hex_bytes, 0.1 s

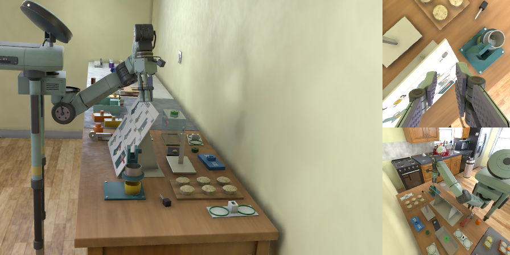R -138 350 1605, 14 97 -18, -49 -9 -87, 25. Base. Camera 669, 2 27 96, 100 -9 0

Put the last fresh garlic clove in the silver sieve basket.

7F06F47A9815813716CA3800800800
